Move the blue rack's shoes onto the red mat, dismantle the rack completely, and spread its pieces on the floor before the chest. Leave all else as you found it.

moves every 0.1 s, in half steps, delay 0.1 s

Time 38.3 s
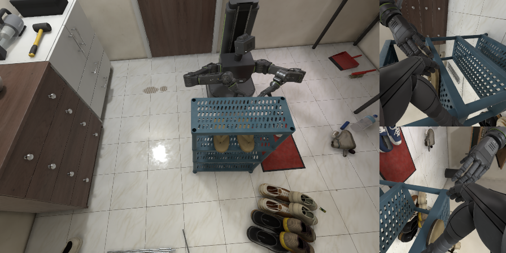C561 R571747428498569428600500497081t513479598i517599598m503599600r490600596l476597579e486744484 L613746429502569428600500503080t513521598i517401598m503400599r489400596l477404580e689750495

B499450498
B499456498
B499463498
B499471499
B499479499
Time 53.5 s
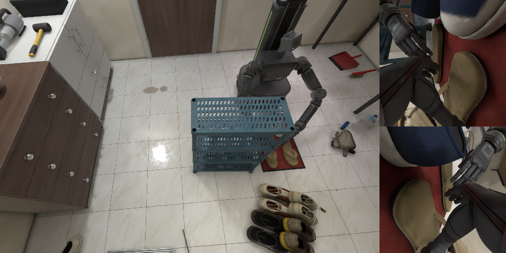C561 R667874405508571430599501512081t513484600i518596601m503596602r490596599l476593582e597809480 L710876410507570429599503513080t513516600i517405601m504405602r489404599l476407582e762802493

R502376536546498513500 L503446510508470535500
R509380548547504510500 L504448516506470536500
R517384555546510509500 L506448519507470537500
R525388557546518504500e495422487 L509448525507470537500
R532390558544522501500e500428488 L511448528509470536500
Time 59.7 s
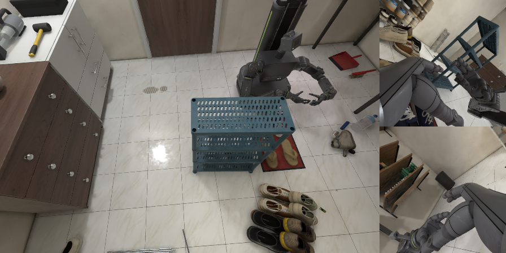C561 R723789476597500523523500403081t512489603i520590604m505591605r491534562l482533563e609824488 L740800479402500522522500598080t512510603i520411604m505410606r492466555l482467550e790813566

Rr500500496l500500493
Rl501500497 B500499500
Rr500500499 B500492500
B501482500
B502472500
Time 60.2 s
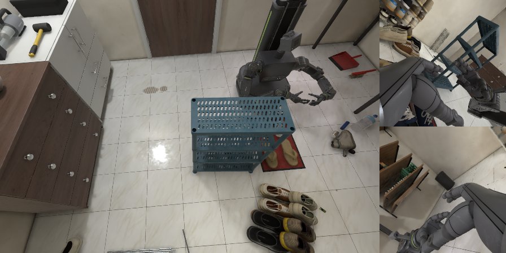C561 R721789476597500523523500403081t512490603i520589604m505590605r492534555l482533550e608824488 L738800479402500522522500598080t512510603i520411604m505410606r492466555l482467550e789813565

B502462500
B502454500
B502447500
B502441500
B503436500
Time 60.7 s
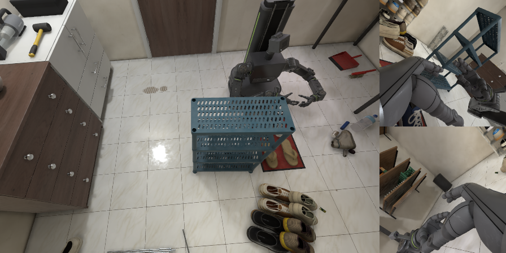C561 R700789473597500523523500403081t512490603i520589604m505590605r492534555l482533550e586824484 L717800476402500522522500598080t512510603i520411604m505410606r492466555l482467550e767813562

B503434500
B503434501
B503435501
B503437500
B503441500
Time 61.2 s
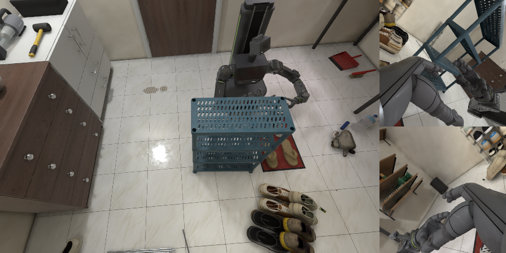C561 R661789467597500523523500403081t512490603i520589604m505590605r492534555l482533550e551824479 L678800470402500522522500598080t512510603i520411604m505410606r492466555l482467550e732813557

B503448500
B502455500
B501463500
B501473500
B501483500
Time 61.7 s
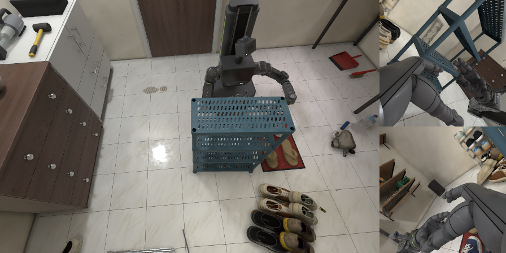C561 R636789464597500523523500403081t512490603i520589604m505590605r492534555l482533550e524824475 L653800466402500522522500598080t512510603i520411604m505410606r492466555l482467550e705813553

B501493500
B507494497
B518487492
B530477487
B538470483
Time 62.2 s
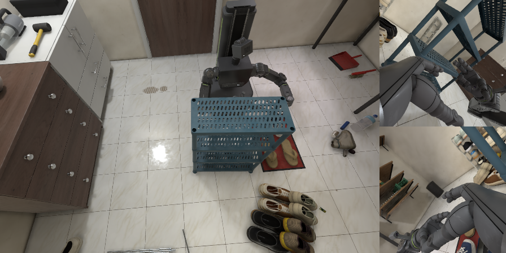C561 R628789457598500521521500402081t512490603i520589604m505590605r492534555l482533550e516825471 L646800459403500523523500597080t512510603i520411604m505410606r492466555l482467550e698813547

B542467481
B542468481
B537472484
B528478488
B516487493
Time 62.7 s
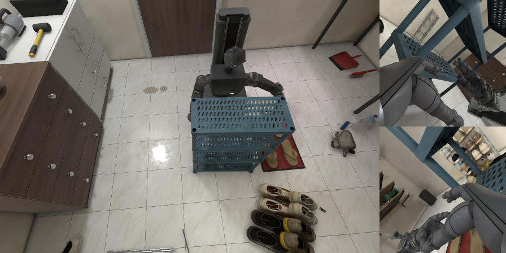C561 R607789431599500515515500401081t512490603i520589604m505590605r492534555l482533550e496824453 L625800432405500530530500595080t512510603i520411604m505410606r492466555l482467550e683813517

hold
hold
hold
hold
hold
hold
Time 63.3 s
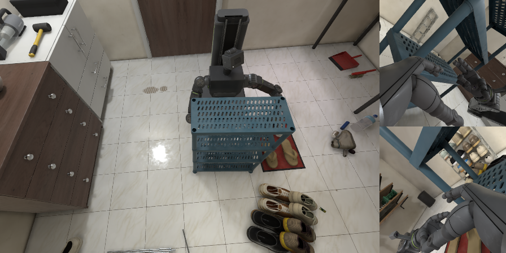C561 R604789428599500514514500401081t512490603i520589604m505590605r492534555l482533550e492824450 L622800429405500530530500595080t512510603i520411604m505410606r492466555l482467550e679813511

R498494501 L498494501
R498488501e500490500 L498488501e500490500
R500478500e500478500 L500478500e500478500
R500468500e501468502 L500468500e500468500
R501458502e501458502 L500458500e500458500
R499448503e500450500 L498448501e500452500
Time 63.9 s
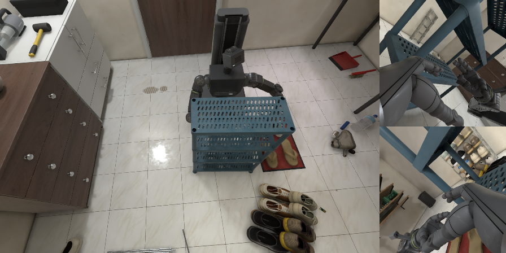C561 R604785428599500514514500401081t512490603i520589604m505590605r492534555l482533550e492821450 L622796429405500530530500595080t512510603i520411604m505410606r492466555l482467550e679810511

R498440501e501444497 L499440503e500446500
R498434501e502442495 L499434503e502444499
R498438501e503444496 L500438500e502444499
R500440500e501444497 L500440500e502446499
R500444500e500446500 L500444500e500446500
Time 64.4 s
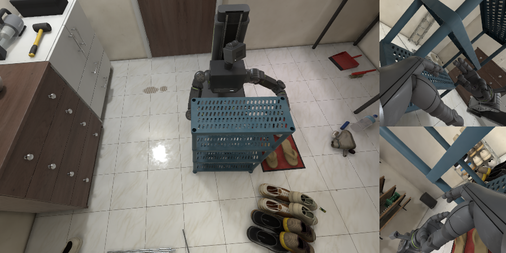C561 R604772428599500514514500401081t512490603i520589604m505590605r492534555l482533550e492810449 L622783429405500530530500595080t512510603i520411604m505410606r492466555l482467550e680798511

R500444500e500446500 L498444501e500446500
R498444501e500446500 L498444501e500446500
R498446501e498448501 L498446501e500448500
R498446501e500446500 L498444501e500448500
R498448501e500448500 L498446501e500448500
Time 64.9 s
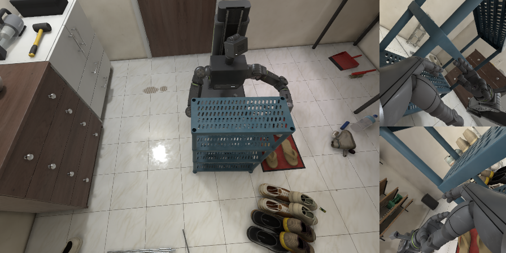C561 R604761428599500514514500401081t512490603i520589604m505590605r492534555l482533550e493798449 L622772429405500530530500595080t512510603i520411604m505410606r492466555l482467550e680787511

R498448501e500448500 L498448501e500448500
R498446501e500448500 L501446502e500448500
R499446503e500448500 L501446502e500448500
R499448503e500448500 L498448501e500448500
R501446502e500448500 L498446501e500448500
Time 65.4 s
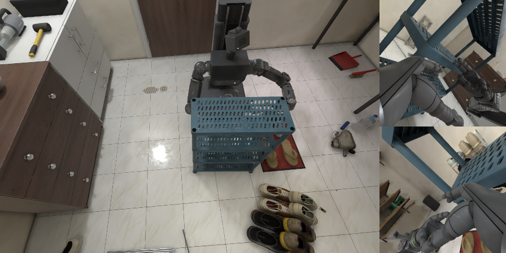C561 R604751428599500514514500401081t512490603i520589604m505590605r492534555l482533550e492787449 L622761429405500530530500595080t512510603i520411604m505410606r492466555l482467550e680776511

R500448500e500448500 L498448501e500448500
R498446501e500448500 L498446501e500448500
R498448501e498450501 L498448501e500450500
R498448501e500448500 L498446501e500450500
R498448501e500448500 L501446502e500450500
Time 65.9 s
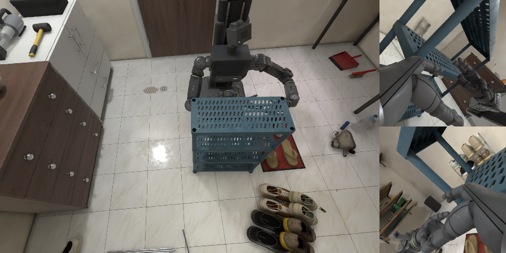C561 R604739428599500514514500401081t512490603i520589604m505590605r492534555l482533550e492776449 L622749429405500530530500595080t512510603i520411604m505410606r492466555l482467550e680765511

R498448501e500448500 L501448502e500448500
R498448501e501450502 L498450501e500448500
R498448501e501448502 L498448501e500448500
R498446501e500448500 L498446501e500448500
R498446501e500448500 L498446501e500448500
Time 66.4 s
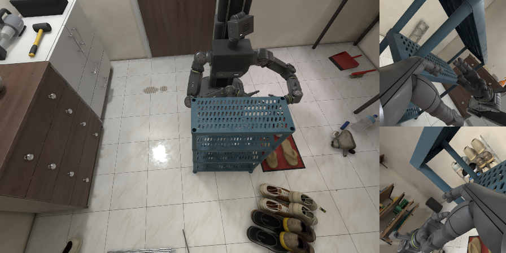C561 R604728428599500514514500401081t512490603i520589604m505590605r492534555l482533550e492765449 L622739429405500530530500595080t512510603i520411604m505410606r492466555l482467550e680754511

R499446503e502448499 L498446501e500448500
R499448503e500448500 L498448501e500450500
R499454503e499452503 L499454503e498452501
R498464501e497458506 L499464503e497458502
R498474501e498470505 L498474501e498468501
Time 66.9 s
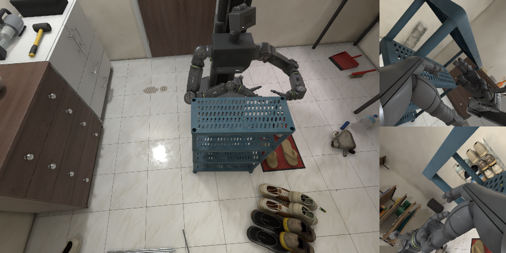C561 R604717428599500514514500401081t512490603i520589604m505590605r492534555l482533550e492754449 L622728429405500530530500595080t512510603i520411604m505410606r492466555l482467550e680743511

Re499482503 L498484501
hold
hold
hold
R505524468503514496500t500504501i500493501m500495500 L514472472497486495500t500490502i500504501m500505500
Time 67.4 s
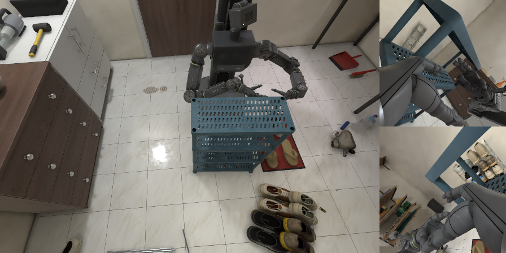C561 R604715428599500514514500401081t512490603i520589604m505590605r492534555l482533550e492751450 L622726429405500530530500595080t512510603i520411604m505410606r492466555l482467550e679739511

R509552435504526495500t500510501i500488501m500489500 L530446439495472487500t500485502i500510501m500510500
R511572409504532495500t500511501i500487500m500487500 L541426413494462485500t500484501i500513501m500511500
R509578401503530498500t500512500i500489500m500488500e538540539 L539422402493458488500t500489500i500511500m500511500
R509580397t500510500i500495500m500493500e528518517 L527430398496456497500t500498500i500509500m501511500
R515576400498508501500t500505500i500496500m500495500e525500495 L510444400498456505500t500498500i500503500m501505500
